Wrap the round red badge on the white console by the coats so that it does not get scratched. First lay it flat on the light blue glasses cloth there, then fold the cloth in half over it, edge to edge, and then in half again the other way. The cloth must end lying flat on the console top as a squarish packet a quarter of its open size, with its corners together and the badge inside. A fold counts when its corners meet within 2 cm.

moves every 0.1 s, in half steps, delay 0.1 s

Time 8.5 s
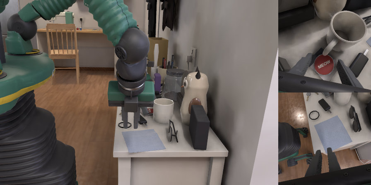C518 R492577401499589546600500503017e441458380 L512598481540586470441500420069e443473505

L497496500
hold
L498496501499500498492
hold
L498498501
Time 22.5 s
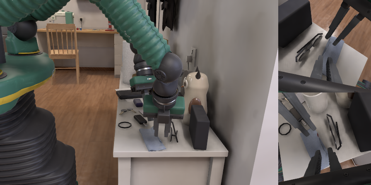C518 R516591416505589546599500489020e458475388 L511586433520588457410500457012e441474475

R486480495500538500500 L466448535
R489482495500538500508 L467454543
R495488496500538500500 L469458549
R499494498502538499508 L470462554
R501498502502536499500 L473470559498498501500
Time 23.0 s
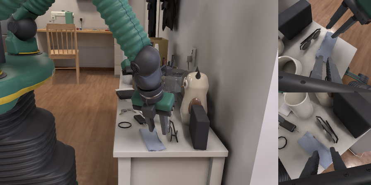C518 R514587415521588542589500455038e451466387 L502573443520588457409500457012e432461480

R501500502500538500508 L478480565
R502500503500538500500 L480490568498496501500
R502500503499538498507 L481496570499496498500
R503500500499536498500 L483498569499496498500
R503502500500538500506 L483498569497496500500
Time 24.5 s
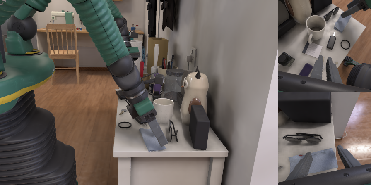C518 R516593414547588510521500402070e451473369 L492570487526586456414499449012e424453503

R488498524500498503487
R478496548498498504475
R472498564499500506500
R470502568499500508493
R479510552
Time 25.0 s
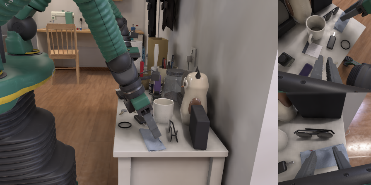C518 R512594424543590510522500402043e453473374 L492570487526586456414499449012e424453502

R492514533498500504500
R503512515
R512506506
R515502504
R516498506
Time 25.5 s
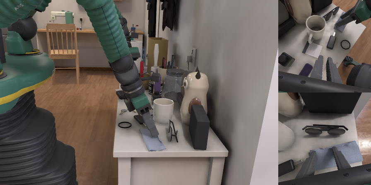C518 R512597431541591509522499402043e457476381 L492570487526586456414499449012e424453502

R516498506
R516498506
R514498505
R515496504
R512498503
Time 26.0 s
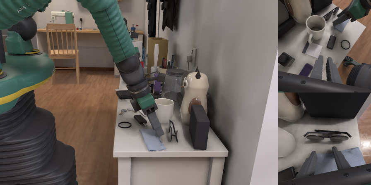C518 R516597432541591509522500402043e458478382 L492570487526586456414499449012e424453502

R510498503
R507500503
R504500502
R501494502
R500486500
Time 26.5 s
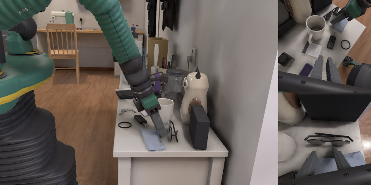C518 R519598433541591509522500402043e459479383 L492570487526586456414499449012e424453502

R498480497
R495474494502500499508
R492474479500500497500
R490478458501500494517
R487488438503500493500
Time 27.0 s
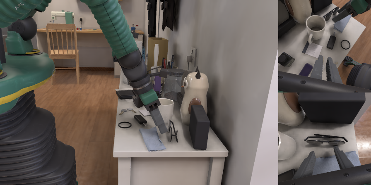C518 R518593430542590509522499402058e456475381 L492570487526586456414499449012e424453502

R483498426503500493505
R488506435501500494500
R496508454
R500506476
L498498501
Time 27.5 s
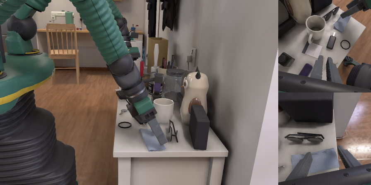C518 R516593415546588510522500402070e451473371 L492570487526586456414499449012e424453502

hold
hold
R500500493514500502492
R503502483526500506485
R502504476532500507500
R504506478532500507492
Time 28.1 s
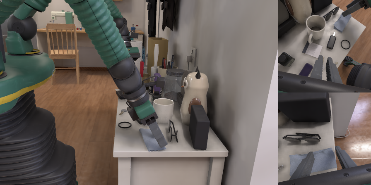C518 R516594413544588518522509403055e450474366 L492570488526586456414499449012e424453502

R502508479535500507500
R503508480534500505493
R502508486532500507500
R499510496532500507492
R498512501532500507500
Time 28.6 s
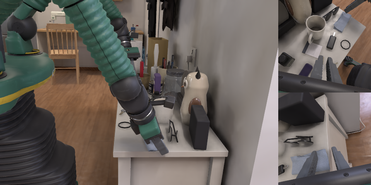C518 R517597408539581544520539410040e450476363 L492570487526586456414499449012e424453502

R498514501529500506500
R497512500520498503500
R497510500508500501500
R498506501
R498504501
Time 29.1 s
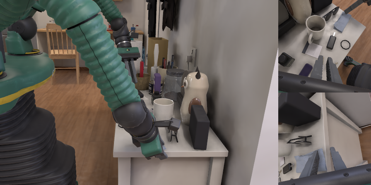C518 R517601407536572560518558420032e452485359 L492570487526586456414499449012e424453502

hold
hold
hold
R500498500
R500498497497500500495
hold
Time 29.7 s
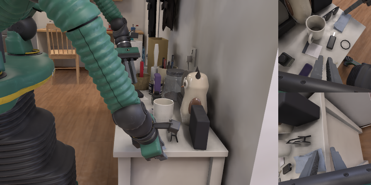C518 R517602407536572560518558420032e453486359 L492570487526586456414499449012e424453502

R499498496499500498494
R499498496500500500496
R501498494498500501494
R501498494497500500495
R501500494497500500494
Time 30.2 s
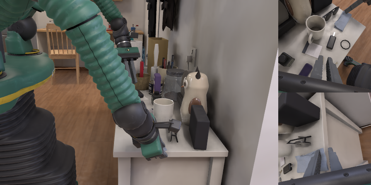C518 R517601406536571560518558421020e452485359 L492570487526586456414499449012e424453502

hold
R499500498498500501494
R498500501
R500502503497500500496
R498500504
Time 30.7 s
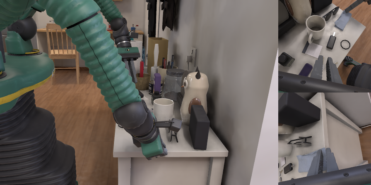C518 R517600407535571561518558421007e452485359 L492570487526586456414499449012e424453502

R497502502497500500497
hold
R498502504
hold
hold
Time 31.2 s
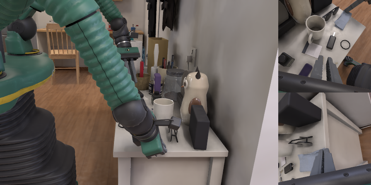C518 R517599406536572560518558420003e452484359 L492570487526586456414499449012e424453502

hold
R498500504
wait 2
R498490504
R498480504497500500500
R497470510488500497500
R494464519476500495500
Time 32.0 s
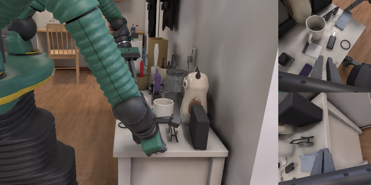C518 R517598407536572559518557420002e451482360 L492570487526586456414499449012e424453502

R491462531470500492500
R489466540467500492500
R487474547466502495500
R485482551466500495500
R484490553465500493500
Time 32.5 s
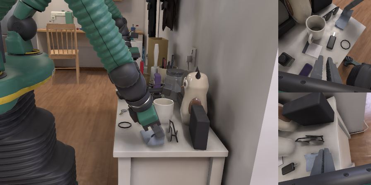C518 R516590415541583539521533408002e447470368 L492570487526586456414499449012e424453502

R485494555467500492500
R487500554467500492500
R487506551467500492500
R490512544470500492500
R491514536473502493500
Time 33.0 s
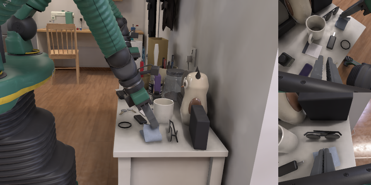C518 R512590429546588513522503403002e453473374 L492570487526586456414499449012e424453502

R493514525482502496500
R493514517493500497500
R496514508
R497510502
R498504501
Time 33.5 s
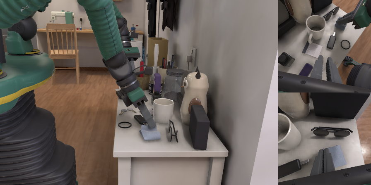C518 R511594435549587501522489403002e458477385 L492570488526586456414499449012e424453502

hold
hold
R497498500500500500510
R498500501
R498502504
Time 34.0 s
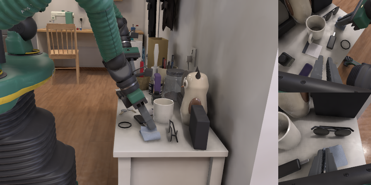C518 R511595436549587501522489403012e459478385 L492570487526586456414499449012e424453502

R497502507
R495500511
R497498512
R497498512
R495498511
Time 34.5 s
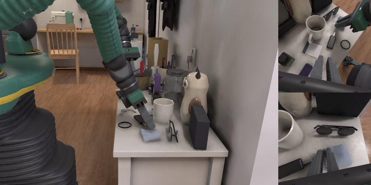C518 R510596438549587501522489403012e460479387 L492570487526586456414499449012e424453502

R495492506
R498486501
R499476496
R500466493
R494458492503500500500
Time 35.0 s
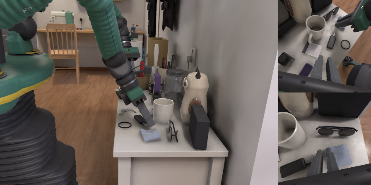C518 R510593439549587501522489403012e459477387 L492570487526586456414499449012e424453502

R487454489506500501515
R478448476507500500500
R471444464510500500527
R468446456508500501500
R467452455508500501509
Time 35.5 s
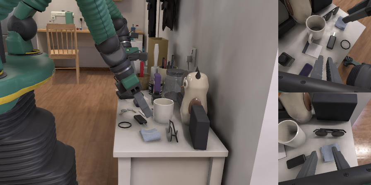C518 R505580433549587507522495402043e449465381 L492570487526586456414499449012e424453502

R473462463506500501500
R481472474506500501500
R489484485
hold
hold
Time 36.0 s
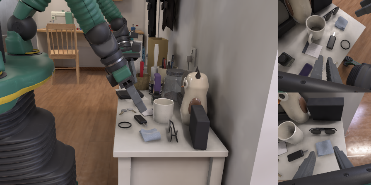C518 R500573426549587511522500402050e436455376 L492570487526586456414499449012e424453502

R500498500
hold
hold
hold
hold
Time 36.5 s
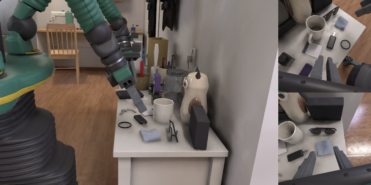C518 R500573426548587511522500402050e436455376 L492570487526586456414499449012e424453502

hold
hold
hold
hold
hold
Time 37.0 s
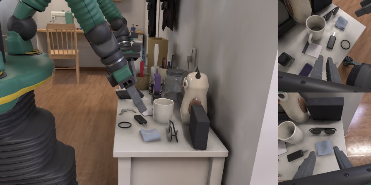C518 R500573426548587511522500402050e436455376 L492570487526586456414499449012e424453502

done
